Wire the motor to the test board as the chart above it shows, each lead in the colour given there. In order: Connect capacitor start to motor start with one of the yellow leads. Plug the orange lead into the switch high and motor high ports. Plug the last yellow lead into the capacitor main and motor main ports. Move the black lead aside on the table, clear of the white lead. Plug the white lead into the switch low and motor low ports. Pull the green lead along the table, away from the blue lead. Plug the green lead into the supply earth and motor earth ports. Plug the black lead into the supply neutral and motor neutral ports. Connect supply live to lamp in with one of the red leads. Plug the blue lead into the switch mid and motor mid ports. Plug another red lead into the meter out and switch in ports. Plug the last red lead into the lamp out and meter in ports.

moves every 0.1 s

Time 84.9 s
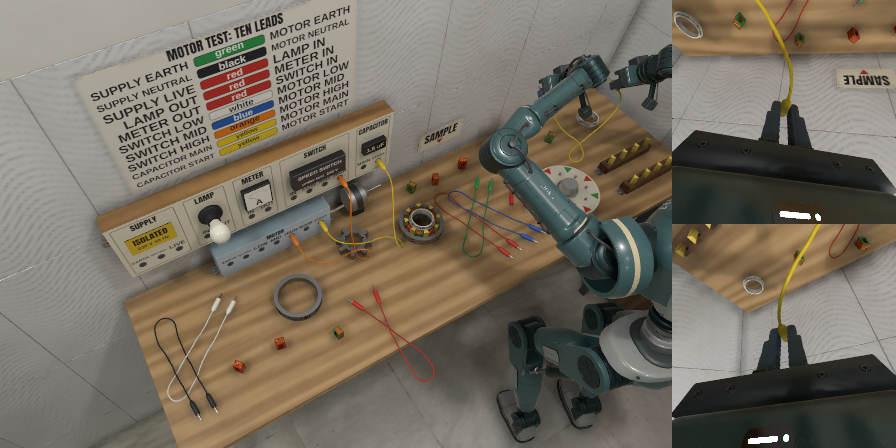C556 R689750538488582556402500479011e769715490 L638750527488582556402500479011e589718447

hold
B500502501
B499504501
B498507502
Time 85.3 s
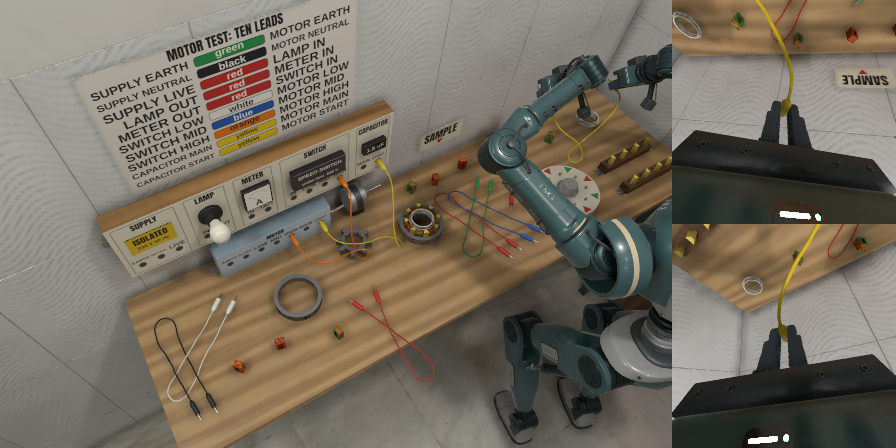C556 R688750537488582556402500479011e768715490 L637750526487582556402500478011e588718447

B497510503
B497513505
B496516505
B495518506
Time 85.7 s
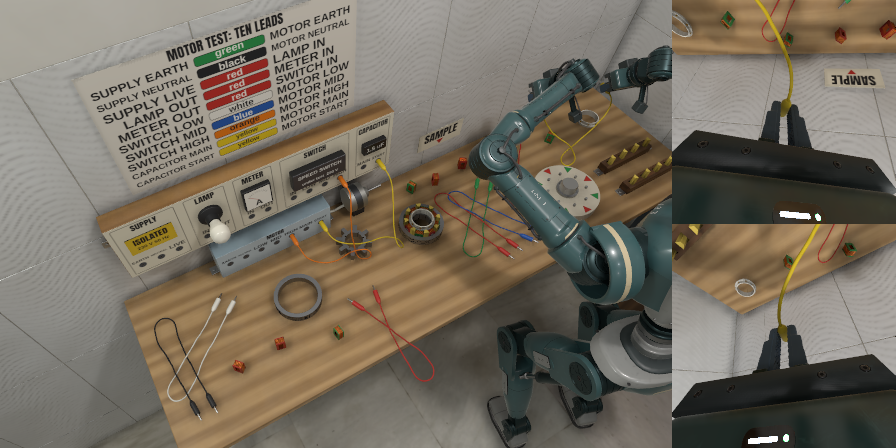C556 R681750534487582556403500478011e762715488 L630750522487582556403500477011e583718443

B494520507
B494523508
B494525508
B493528509
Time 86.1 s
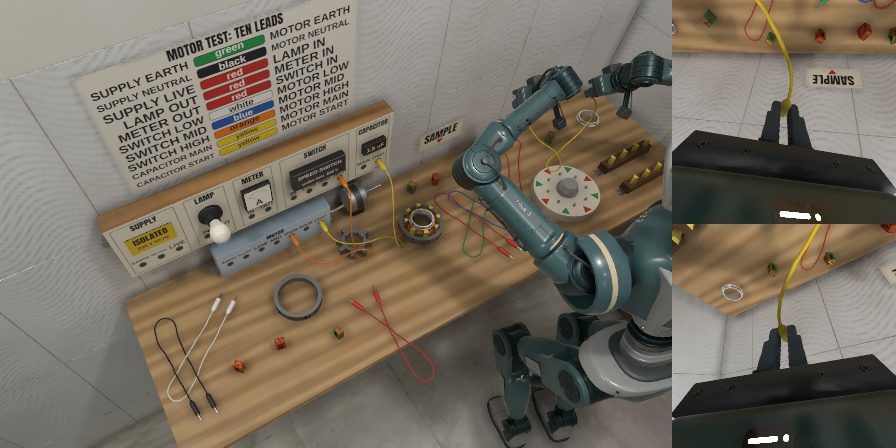C556 R668750529486582555403500475011e751715485 L617750516485582555403500475011e573718436

B492529509
B492531510
B491533511
B491535512
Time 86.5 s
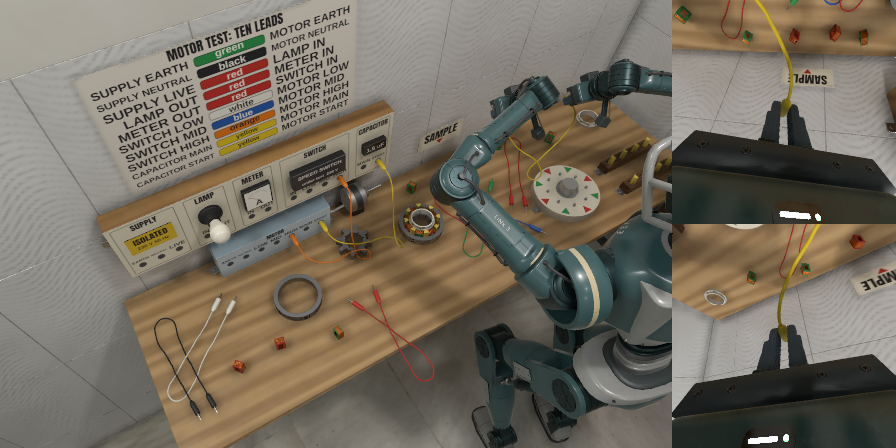C556 R654750522485582555404500473011e736715480 L604750508484582555404500472011e560718425

B490536512
B490537512
B490538512
B490539513
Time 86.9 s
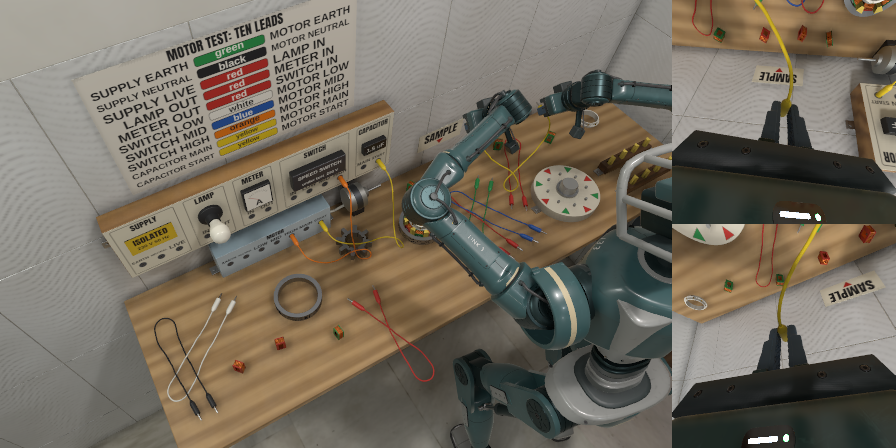C556 R632750512482582554405500469011e718715474 L582750495482582554405500468011e544718413

B489540513
B489540513
B489540513
B490540513
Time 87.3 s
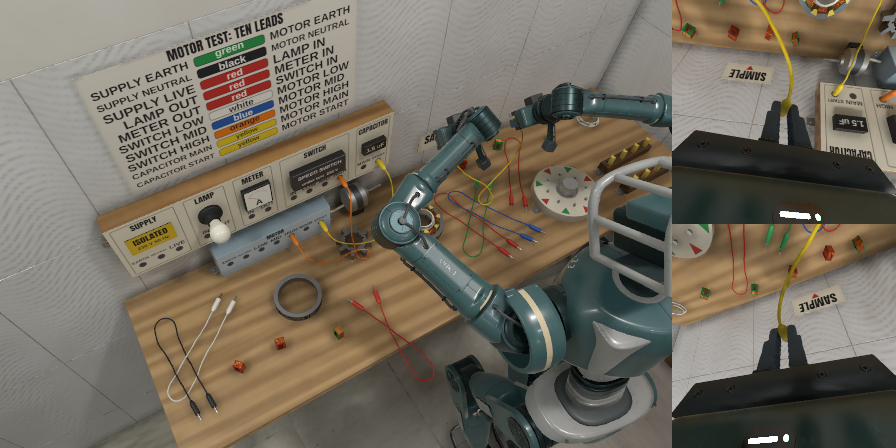C556 R612750501480582554406500465011e699715466 L563750482480582554406500465011e528718398

B490540513
B489540513
B489539513
B490538513
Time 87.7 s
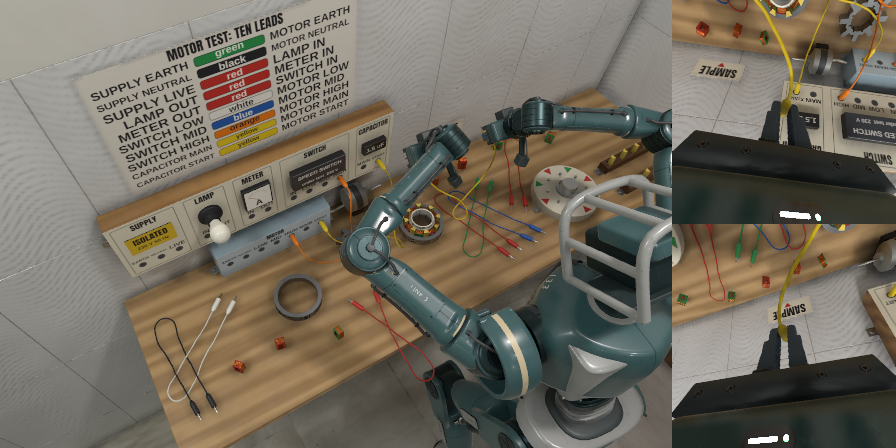C556 R592750489478582553408500462011e681715458 L544750468477582553408500461011e512718383

B490537512
B490536512
B491534511
B492533511
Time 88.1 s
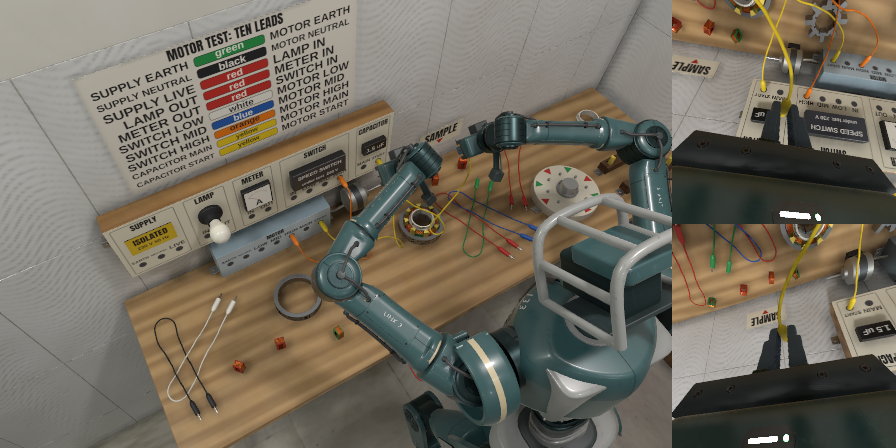C556 R575750478476582552409500458011e664715450 L527750456476582552409500458011e498718369

B492531510
B492530510
B492527509
B493525508
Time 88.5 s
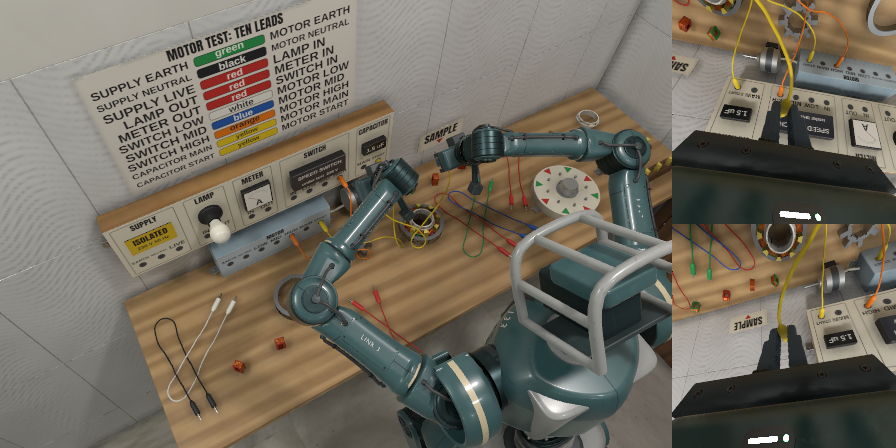C556 R563750469475582551410500456011e651715442 L516750446474582551410500455011e488718357

B494523507
B495521507
B496518506
B496515505
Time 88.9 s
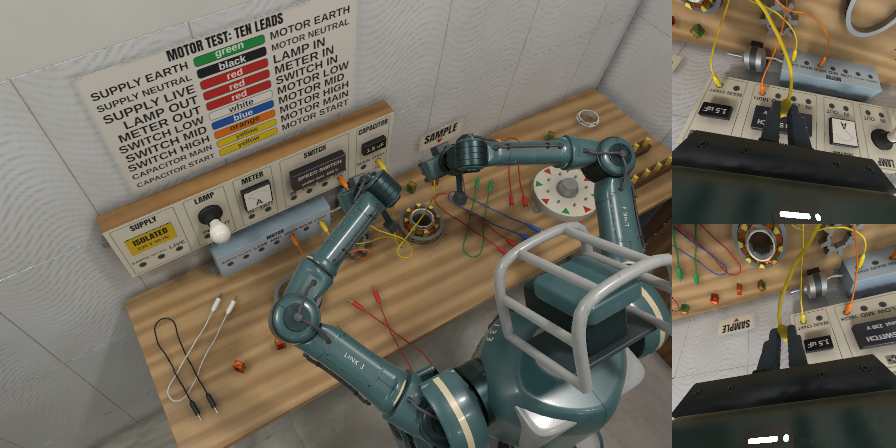C556 R553750462474582551411500454011e642715437 L506750438473582551411500454011e480718348

B496513504
B497510504
B498507503
B499504501
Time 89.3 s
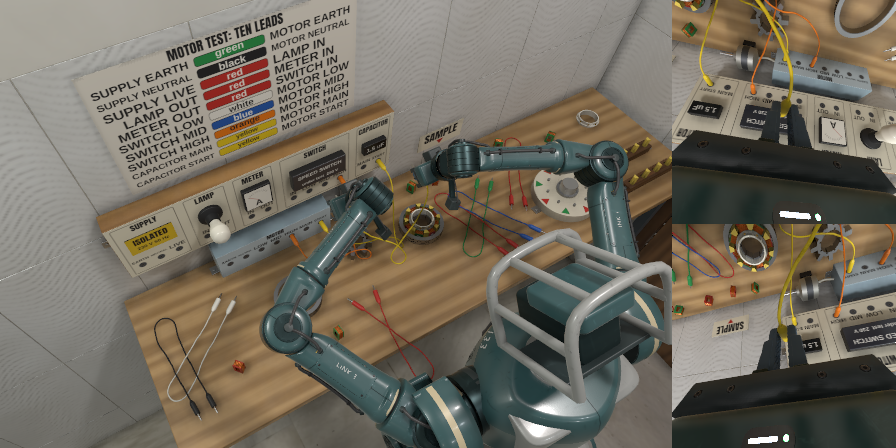C556 R548750458473582551412500453011e637715434 L502750433473582551412500453011e476718344

hold
hold
hold
hold
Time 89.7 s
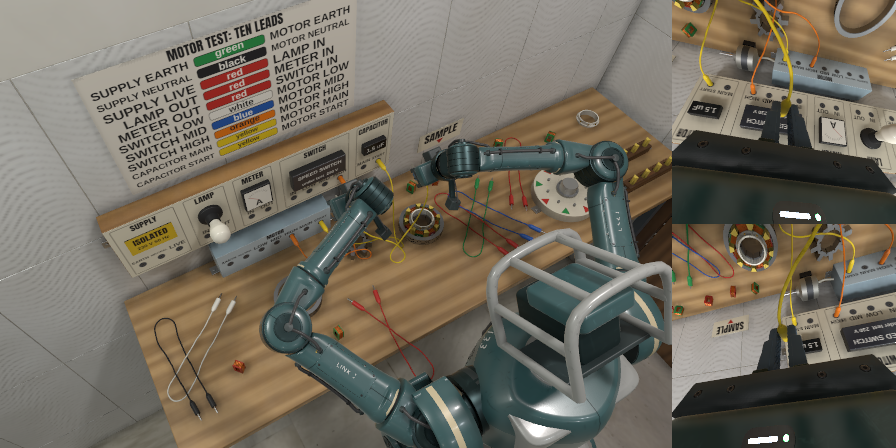C556 R548750458473582551412500453011e637715434 L502750434473582550412500453011e476718344

hold
hold
hold
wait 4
R490500498 L495504496500499500500
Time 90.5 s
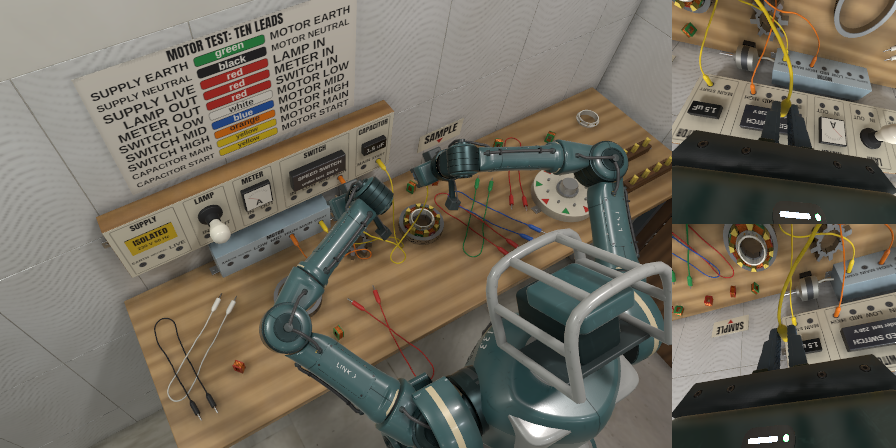C556 R548750458473582551412500453011e637715434 L502750433473582550412500453011e476718344

R479500496500499500500 L488509492
R468502496 L481519490500498499500
R464504498500499501500 L480529491500498499500
R470509504500499501500 L484538497
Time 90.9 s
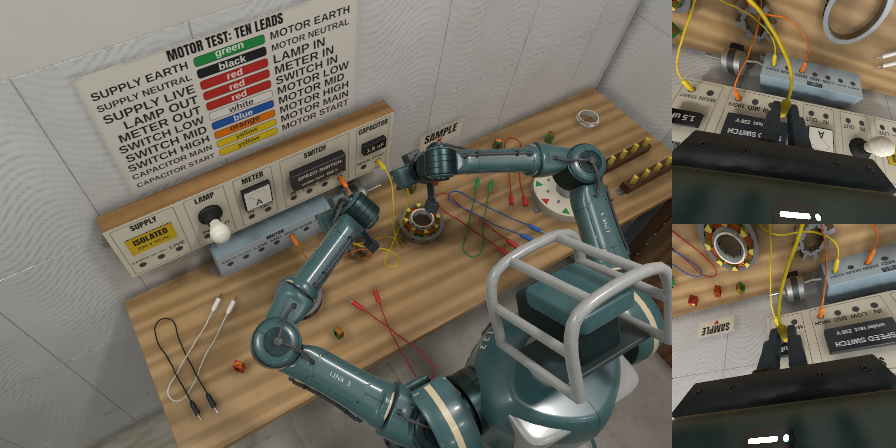C556 R534751457472582550412500452011e626715433 L494760430472582550413501450011e472723339

R480512511 L490544503500499500500e494518499
R487514516 L494547507e496517502
R490515517500499501500 L495546509e498519506
R491516516 L494546511e499521508
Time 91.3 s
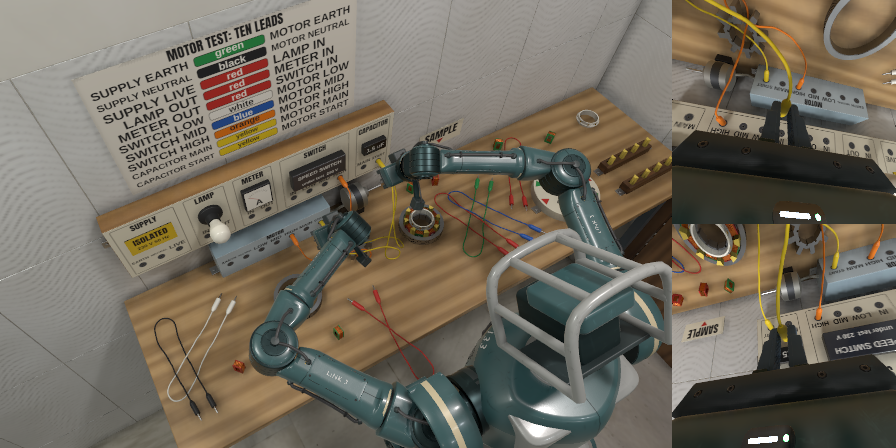C556 R529758463472582550413499451011e619719433 L491780433472582549414500450011e470731339

R491518516 L493545513e501519510
R490521517 L491544516
R490524517 L489542518
R490525516e489513500 L488541521
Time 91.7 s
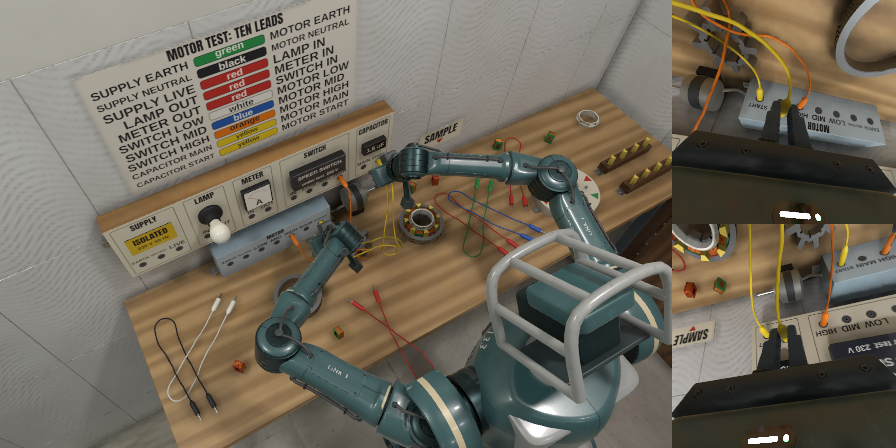C556 R524767471472582550413499451011e615725434 L487799440472582549414501450011e471740344

R491525516e489513500 L488538522
R492521513e491511499 L490530519
R494516510 L492522514
R497508505 L496511507
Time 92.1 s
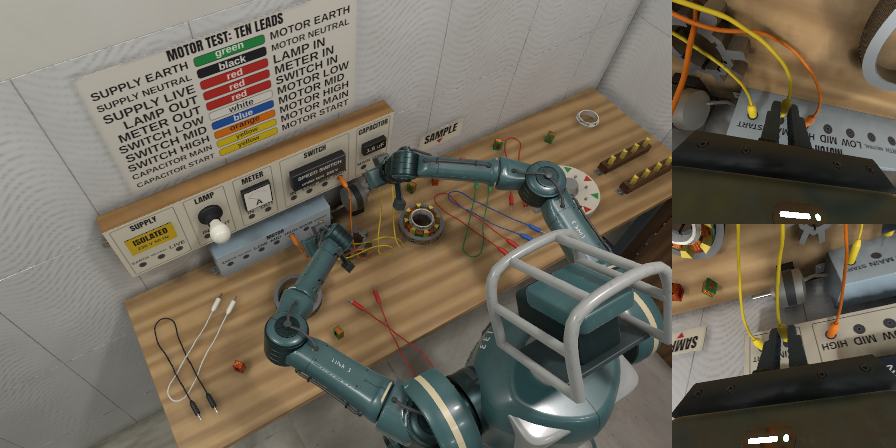C556 R521776476472582550413499451011e611730433 L483811447472582549414501450011e474747350

hold
hold
hold
hold
R500500501 L499500501
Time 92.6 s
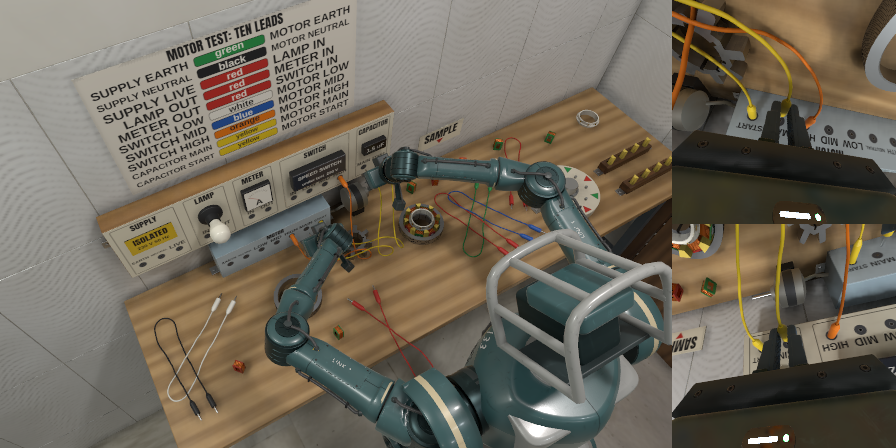C556 R521776476471582550413499451011e611730433 L483811447472582550414501450011e474748351

R499501503 L498500502
R498502504 L497500504500500499500
R498501504 L496499505
R498500504 L497499505
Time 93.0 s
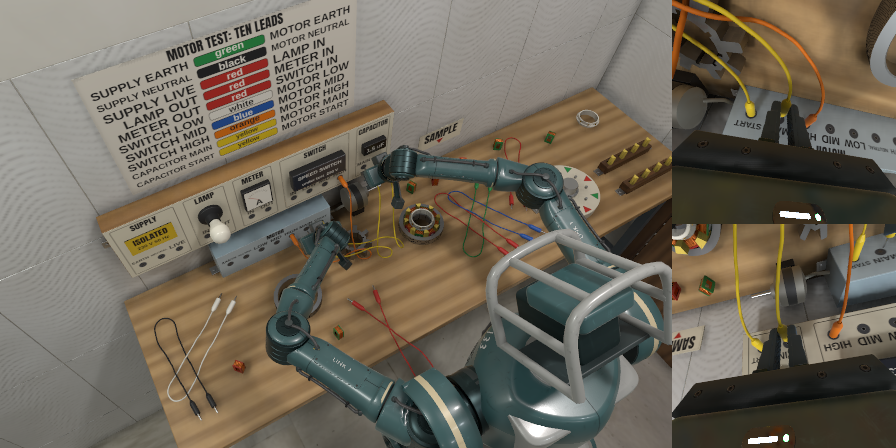C556 R521776478472582550413499451011e610731433 L481811449472582550414501450011e475748351

R498500504 L498500504
R497500504 L498500505
R497500505 L497500505
R497500505 L497500505
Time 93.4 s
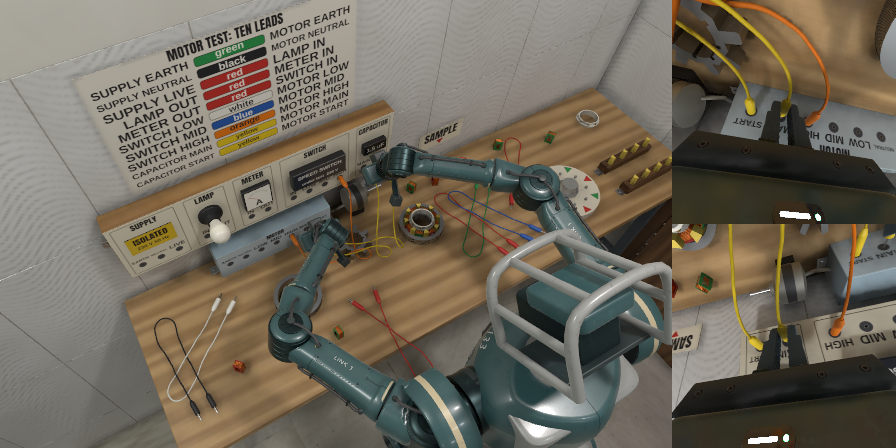C556 R520776480472582550413499451011e608732432 L481811451472582550414501450011e475748353

R497500505 L497500504
R497500505 L497500505
R496500507 L496500506
R496500508501500501500 L495500507
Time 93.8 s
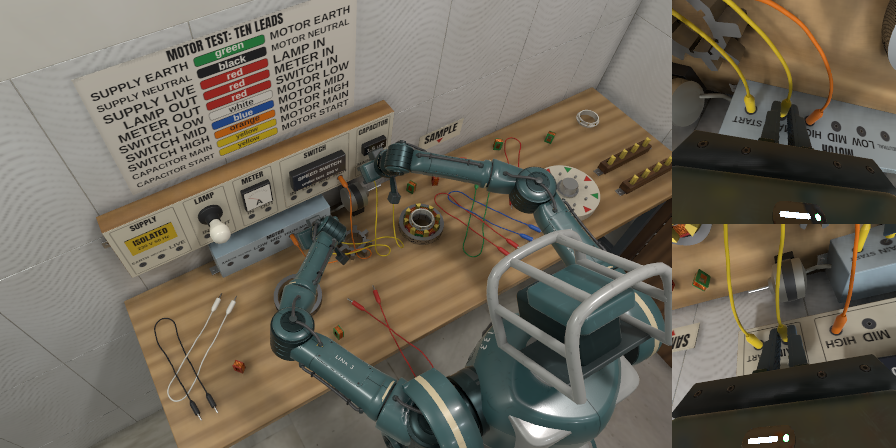C556 R519776481472582550412499452011e606733431 L480811453473583549414501450011e476749354

R496500506 L496500506
R496500507 L496500506
R495500509 L495500508e503498504
R494500510 L494500509e503497504
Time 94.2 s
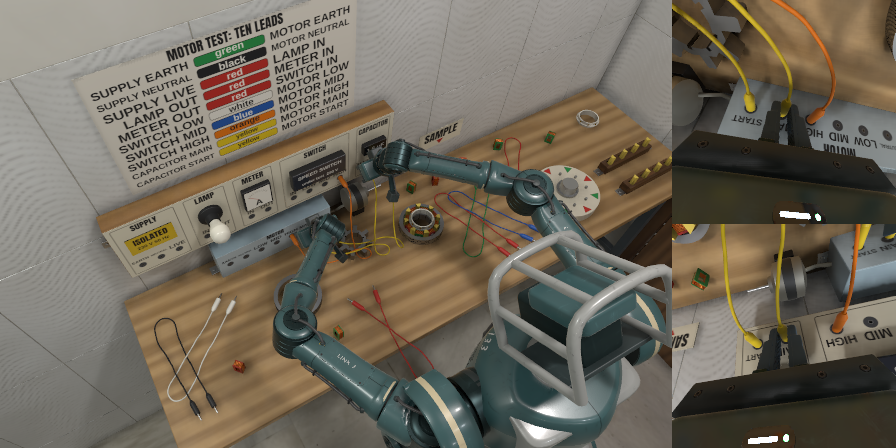C556 R518776482472582549412499452011e604733431 L479810453473583549414501450011e477749355

R494500511 L493500511
R494499510 L493500510
R499501502501500501500 L499501501501500500500
hold
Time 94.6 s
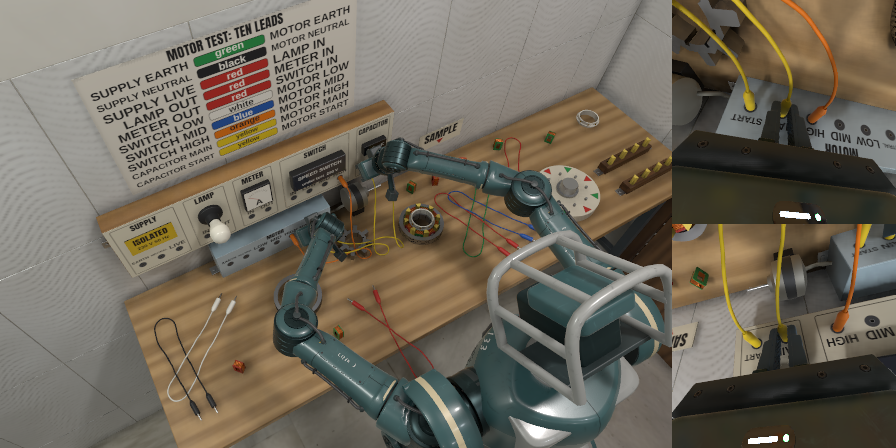C556 R518776483472583549412499452011e603734430 L479811454473583549414502450011e478748356

hold
hold
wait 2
R499499502501500501500 L499500500501500501500
R500499501
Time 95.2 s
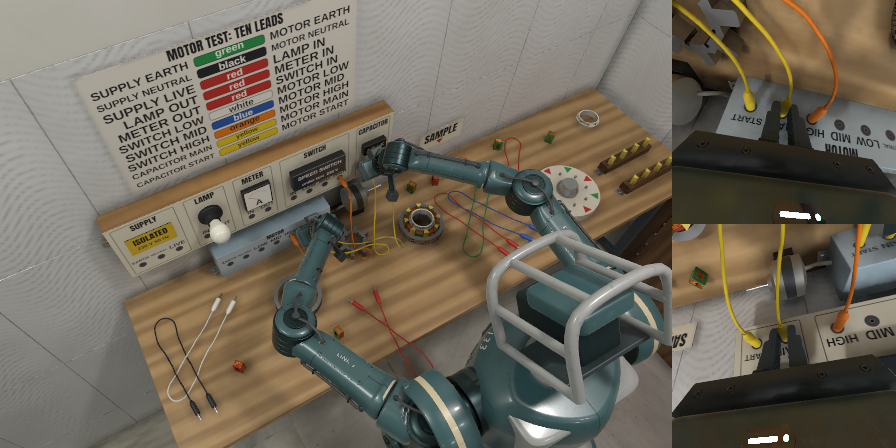C556 R518776483472582549412499452011e604734431 L479811454473583549414501450011e477748355

hold
hold
R500499501501500500515 L500500499500500500515
hold
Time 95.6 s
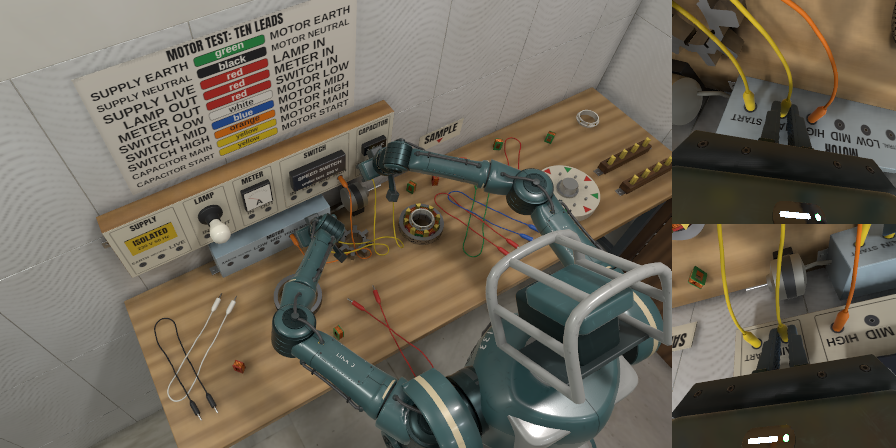C556 R518776483471582550412499452016e605734431 L479811454473582550413501450015e477748355

L500500500
hold
hold
hold
R500499499 L501499499
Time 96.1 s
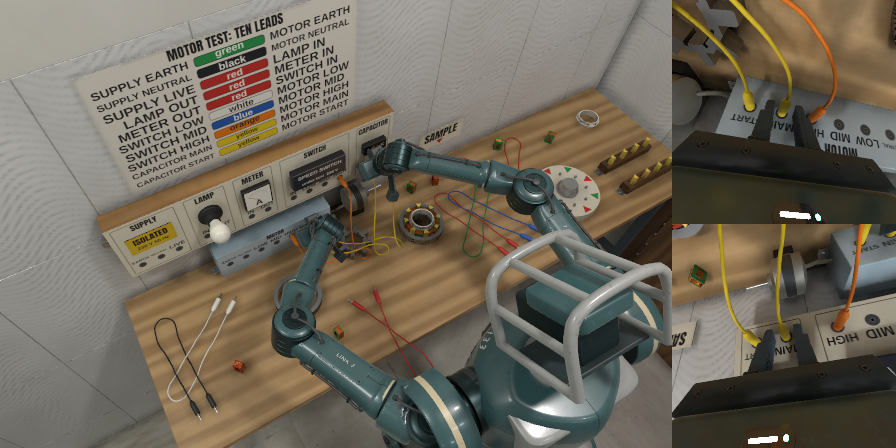C556 R518776483471582550412499452026e605734431 L479811454473582550413501450026e477748355

R502495496 L503491494
R504489493 L506480488
R507481488 L511469479
R509477485 L516463472
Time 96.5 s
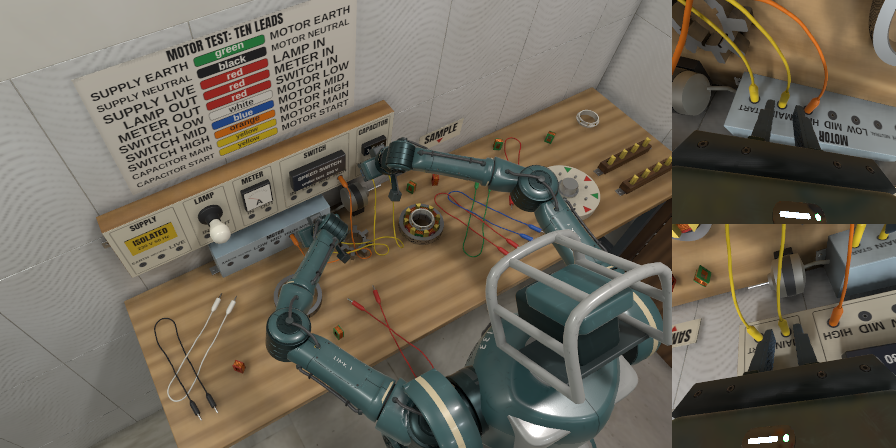C556 R520772480471582550412499452026e608731432 L481803449472582550413501450026e474744351

R510477482 L519464466e488478476
R512480480 L521469463499502500500e489480475
R513484476 L522476465499510501500e488486471
R515488474 L522482470500520501500
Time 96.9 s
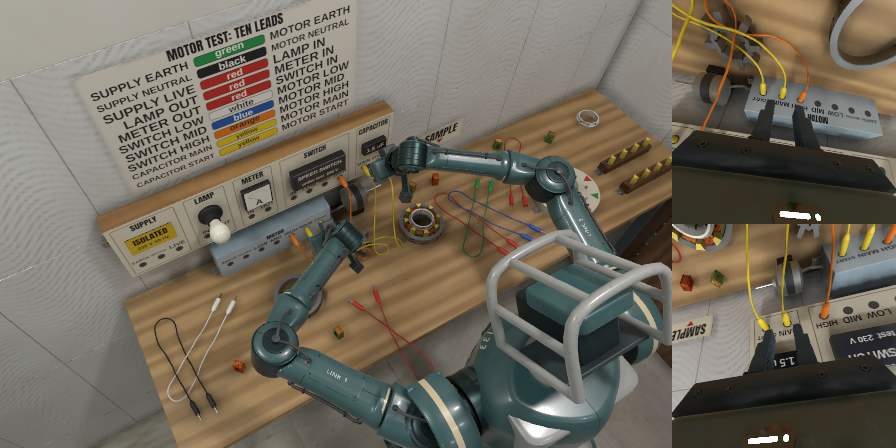C556 R525763471471581550413499452026e615725433 L490789434475582551410501455026e469737339

R515492474500500499500e517487501 L519489477499528500500
R516495474e516488501 L516494483499531500500
R519498476e518491502 L514497487500531500500
R523499479 L513498488500531500500
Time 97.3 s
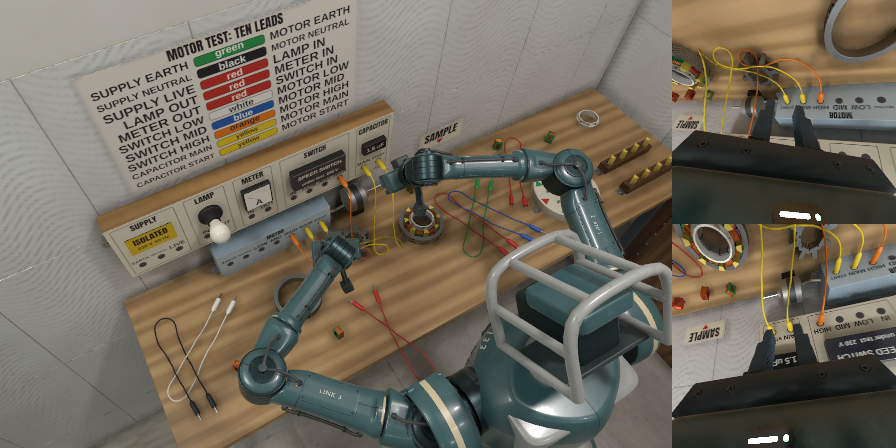C556 R532760460471581551413499451026e623720434 L497786426498582557400500497026e465737327

R527499484 L513498489499532500500
R529500488 L512498489499532500500
R530501491500501499500 L512499489500531500500
R531501494 L510500489500531500500
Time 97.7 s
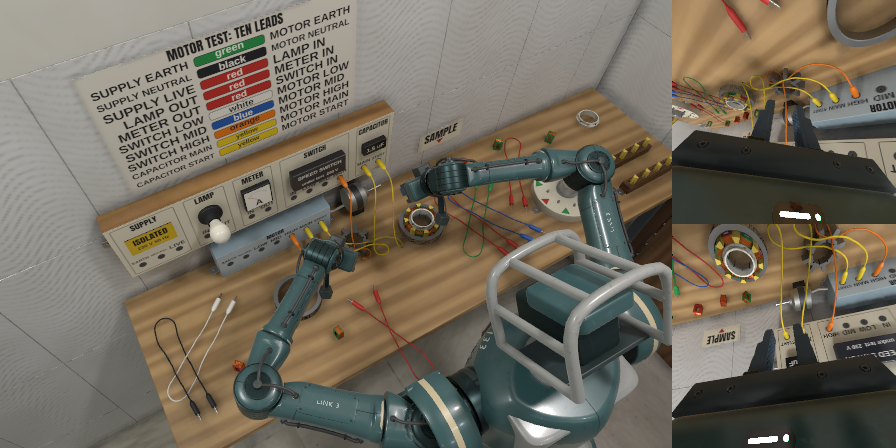C556 R544760455472581551412500452026e634719436 L503785421524582552409500542026e464740322

R532501496 L510500489500532500500
R532502497 L510499489500532500500
R532503498e531500498 L511500489500532500500e501503510
R531502499 L510500489500532500500
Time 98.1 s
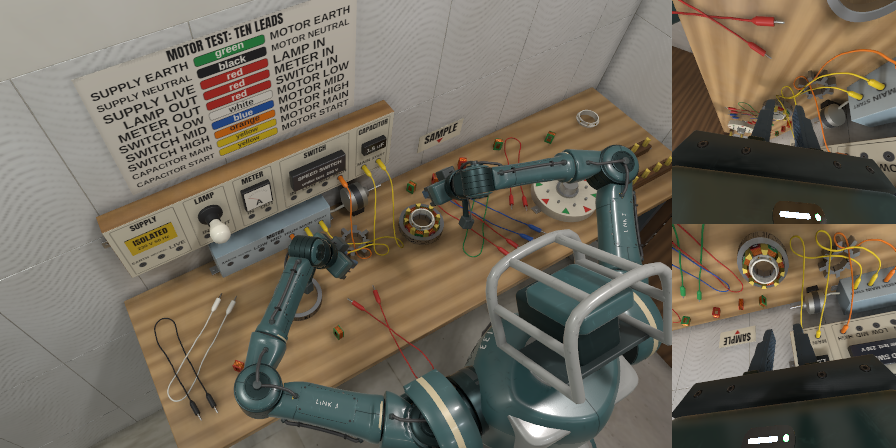C556 R558761453472581551412500452026e647720436 L507785416545582535438501578026e464743324

R532502500 L508499488500531501500
R532503501 L508500488500531501500
R532502502 L508500488500531500500
R531502502 L507500488500531500500e506500519
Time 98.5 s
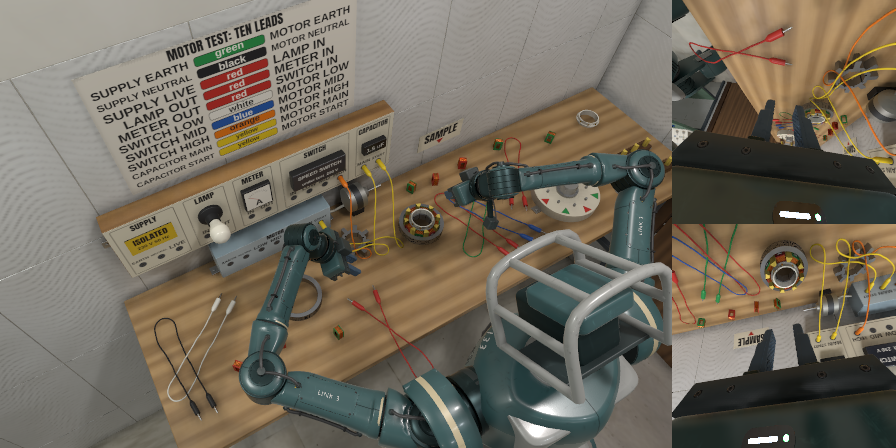C556 R571761454472581551412500452026e661722434 L511784411556582512480500598026e465745331

R532502501 L506500488500532500500e507500520
R532502501 L506500488500532500500e508500521
R532503501 L506500488500531500500e509500522
R531503501 L505500488500531501500e510499522
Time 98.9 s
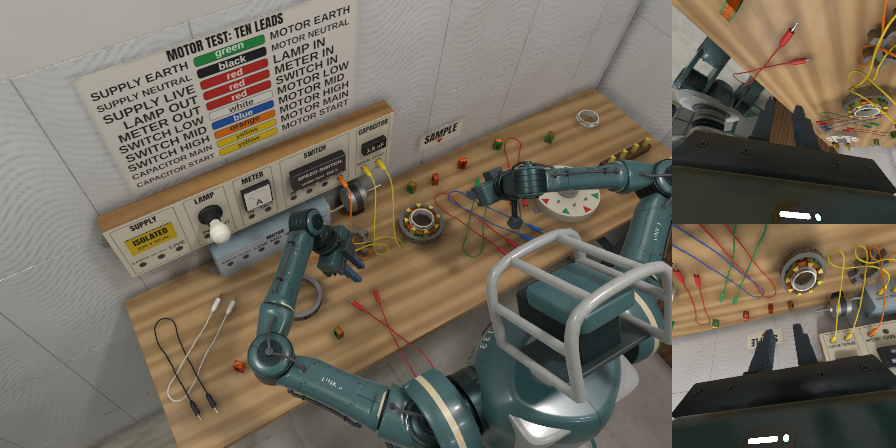C556 R585762454472581551412500452026e675726430 L513784406556582485526500597026e469745340

R531502501 L504500488500531501500e510500520
R531502501500501500500 L504500488499531500500e511498520
R531502501 L503500488499531500500e511497519
R530502501 L503499489500530500500e511487517
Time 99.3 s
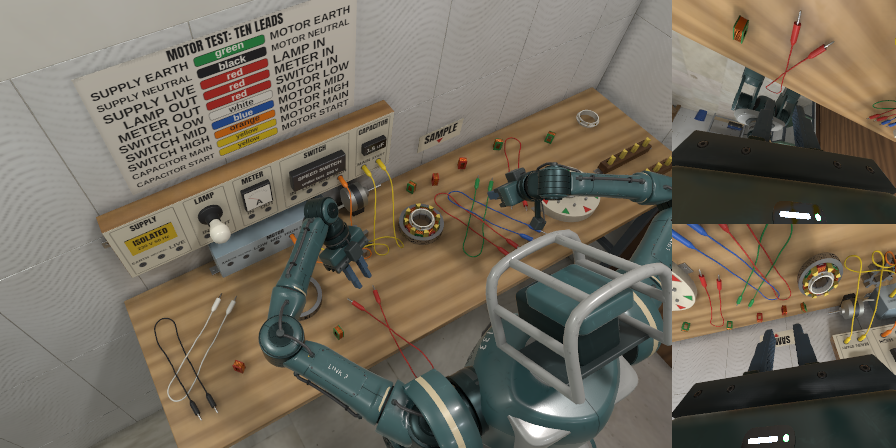C556 R599763455473581551412500453026e688732424 L515784401543582462567500575026e473744349

R525502501 L502499492500525500500e509483511
R518502501 L501500494500517500500e507487509
R509500500 L500500497500509500500e504492505
L500500499
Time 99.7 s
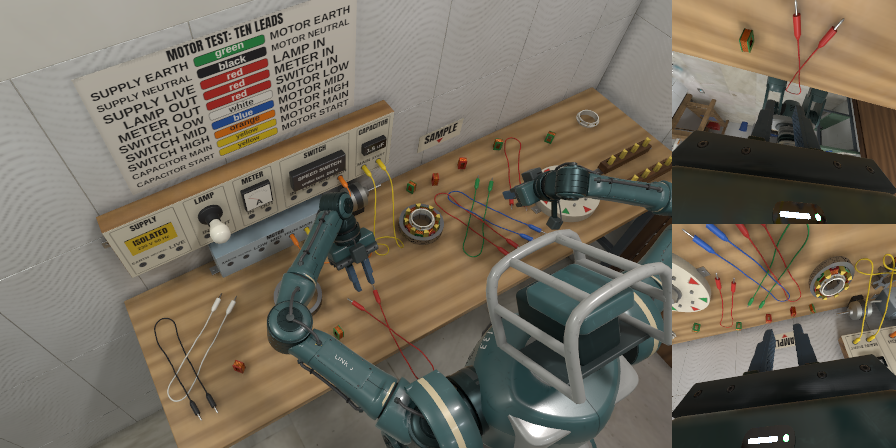C556 R607764455473581551412500453026e695736418 L516784398531582452584500554026e476738353

R500500500
hold
hold
B500501500
B500504500
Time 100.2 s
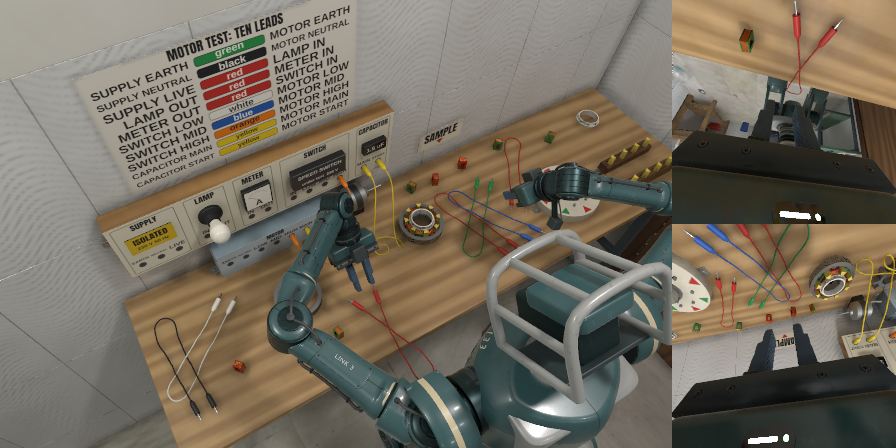C556 R607764455473581551412500453026e695735418 L516784398531582452584500554026e476738353

B500508500
B500511500
B499513501
B499516501
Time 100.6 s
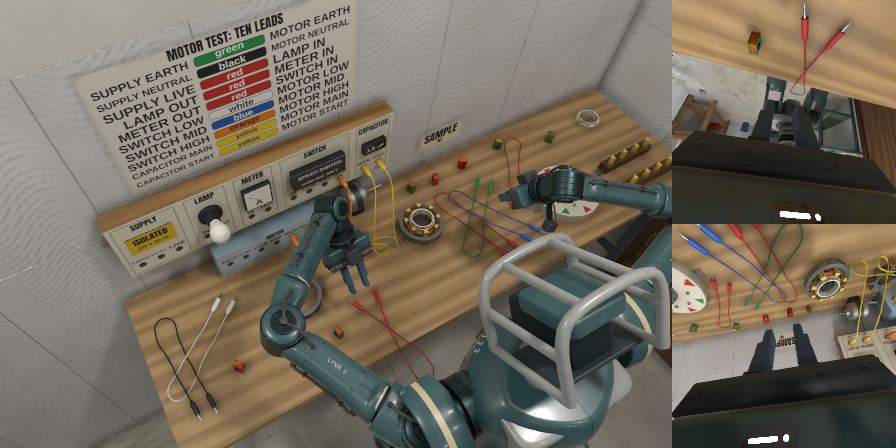C556 R603764453473581551412500453026e691735416 L512784396531582452584500554026e472738350

B500519500
B500521500
B500524501
B500526501
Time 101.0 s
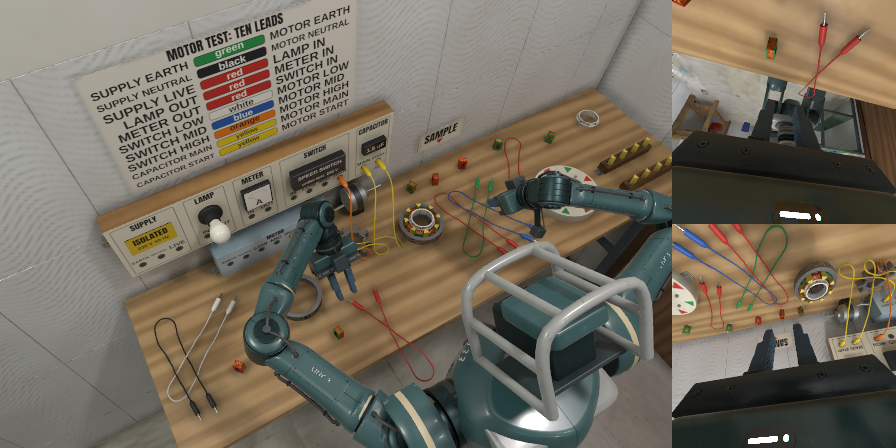C556 R595764449473581551412500453026e683735412 L504784392531582452584500554026e464738346

B500528501
B500530501
B500533501
B500535501
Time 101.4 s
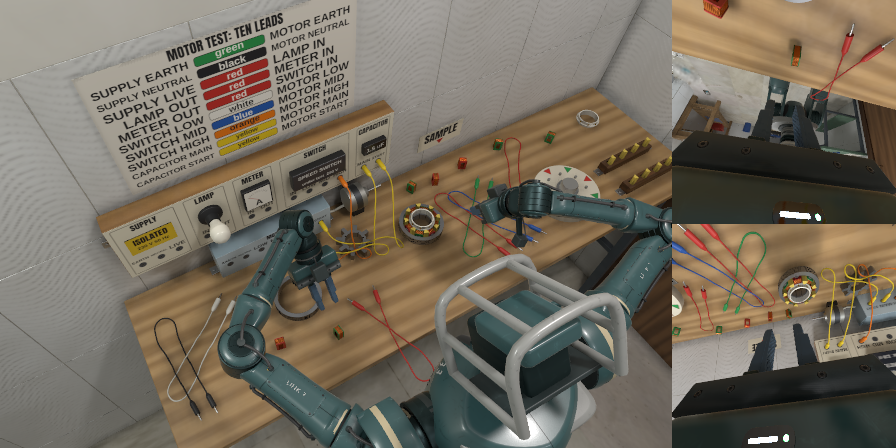C556 R583764443472581551412500452026e671735406 L492784385531582452584500554026e453738339

B499536501
B499537501
B500538501
B500539501
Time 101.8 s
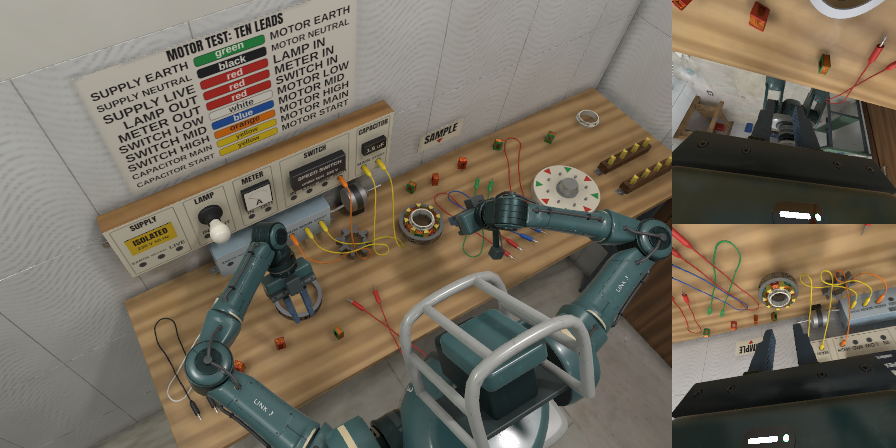C556 R569764435472581551412500452026e657735399 L478784377531582452584500554026e439738331

B500539501
B499540501
B499540501
B500540501
